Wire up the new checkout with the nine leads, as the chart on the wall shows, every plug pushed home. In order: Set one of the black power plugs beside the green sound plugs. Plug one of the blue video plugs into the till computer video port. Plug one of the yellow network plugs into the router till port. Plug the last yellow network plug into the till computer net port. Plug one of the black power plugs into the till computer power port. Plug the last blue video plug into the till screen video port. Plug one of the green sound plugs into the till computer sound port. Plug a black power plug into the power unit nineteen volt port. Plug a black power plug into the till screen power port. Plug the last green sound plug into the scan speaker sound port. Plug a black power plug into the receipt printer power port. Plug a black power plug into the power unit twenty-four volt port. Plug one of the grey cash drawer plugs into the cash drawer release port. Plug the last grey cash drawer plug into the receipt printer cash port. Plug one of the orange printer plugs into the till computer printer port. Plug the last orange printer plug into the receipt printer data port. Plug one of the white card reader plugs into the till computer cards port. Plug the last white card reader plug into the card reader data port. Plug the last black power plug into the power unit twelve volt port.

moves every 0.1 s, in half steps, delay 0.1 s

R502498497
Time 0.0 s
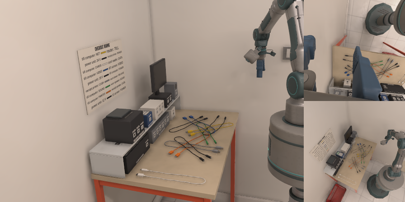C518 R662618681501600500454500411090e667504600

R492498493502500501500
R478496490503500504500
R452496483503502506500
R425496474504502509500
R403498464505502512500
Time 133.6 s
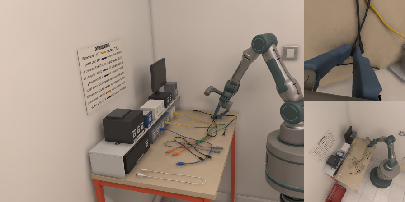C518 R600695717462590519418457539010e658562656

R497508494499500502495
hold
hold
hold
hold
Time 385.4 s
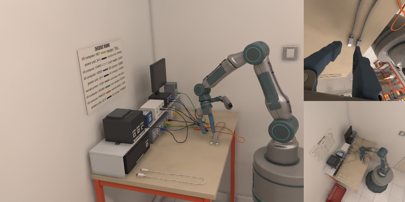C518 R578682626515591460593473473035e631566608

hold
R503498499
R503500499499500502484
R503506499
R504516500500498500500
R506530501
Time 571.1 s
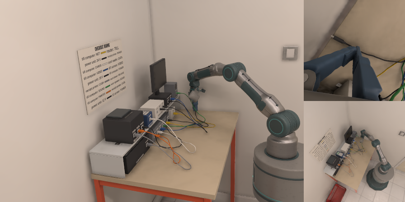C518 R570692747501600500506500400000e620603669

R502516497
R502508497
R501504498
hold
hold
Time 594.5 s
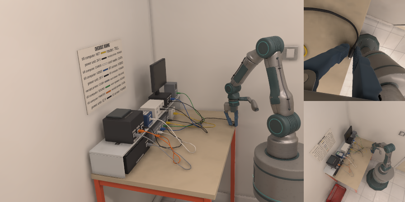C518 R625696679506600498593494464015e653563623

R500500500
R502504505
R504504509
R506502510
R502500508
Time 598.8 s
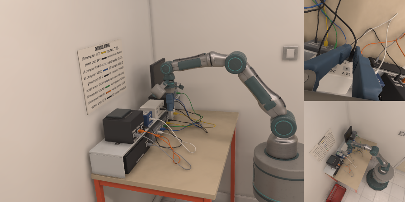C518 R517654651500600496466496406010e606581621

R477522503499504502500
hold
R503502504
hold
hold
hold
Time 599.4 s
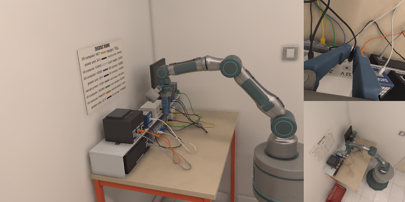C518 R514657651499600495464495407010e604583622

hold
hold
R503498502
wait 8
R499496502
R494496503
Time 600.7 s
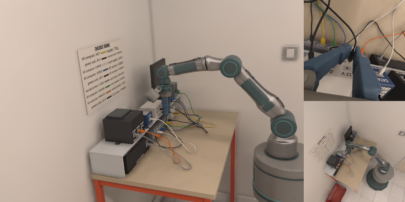C518 R514657652499600495464495407010e604584622

R486494508
R481494510499500497500
R484498507
R489504503
R495502502
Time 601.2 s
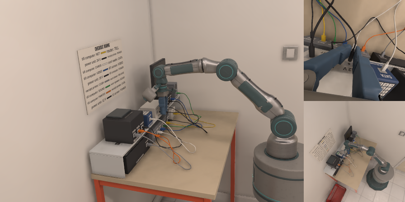C518 R510657654501600495464495407010e599589624

R497500501
R497500501
R497498501
R496498503
hold
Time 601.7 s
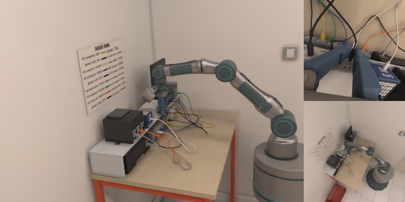C518 R509657654500600495464495407010e598590624

R497498501
hold
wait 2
R497498501
R495498502
R491498504
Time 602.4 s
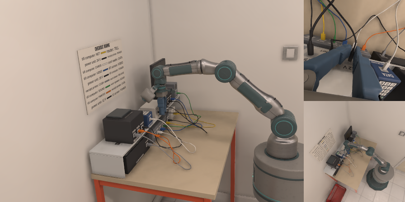C518 R508657654501600495464495407010e597591624

R488498505
R485498506
hold
R495498502
R497498501
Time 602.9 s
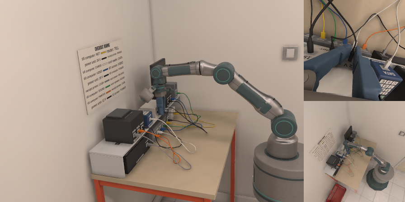C518 R507657655501600495464495407010e595593625

hold
hold
R503498499
R505498498
hold
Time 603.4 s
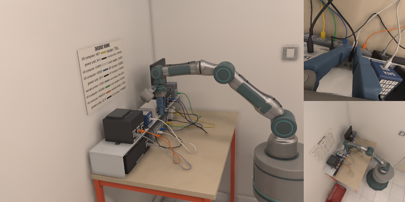C518 R507657655500600495464495407010e596592625

hold
hold
R505498498498500499510
R505498498498500499509
hold
hold
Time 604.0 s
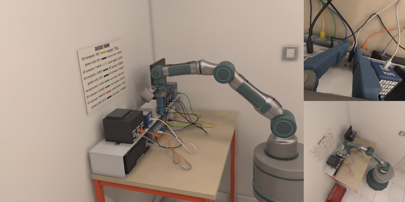C518 R507657654500600494464495407019e596591625

R503486499
R501468498
R501456498502500501540
R505454498501500503540
R522460494503500506540
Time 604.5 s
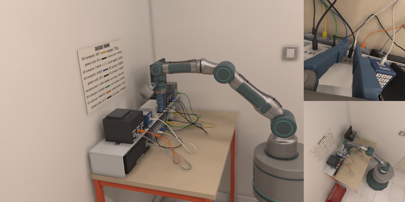C518 R507650654500600495464495407020e597591624

R545470489507500516540
R571476480511500522540
R592476474514502528531
R603474470517502532500
R611472468517502535500
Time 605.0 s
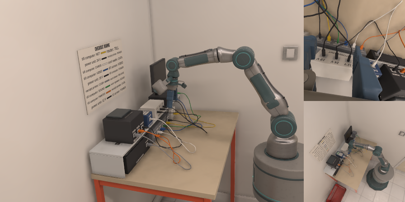C518 R525644649479598505464497407090e628567613

R611472470517502532500
R605474471516502529500
R587480475513500526500
R561486481508500518500
R535490490504500509500
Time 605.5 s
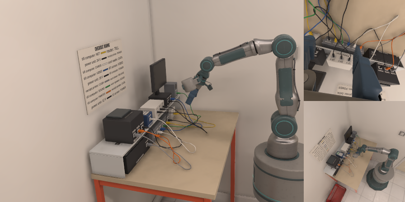C518 R550638641454587518464500407090e665559599

R515496497
hold
hold
hold
hold
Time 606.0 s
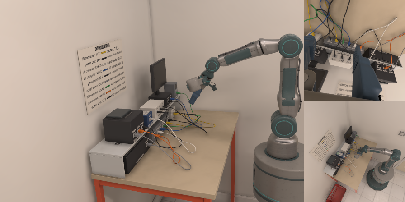C518 R551638641454587518464500407090e667559599

hold
hold
hold
hold
hold
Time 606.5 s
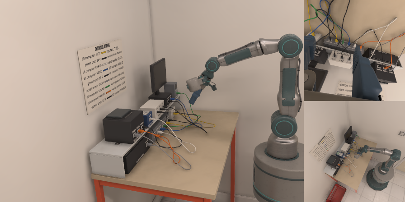C518 R551638641454587518464500407090e667559599

hold
hold
hold
hold
hold
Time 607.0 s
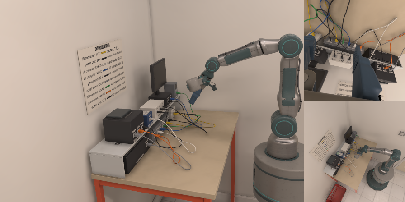C518 R551638641454587518464500407090e667559599

done
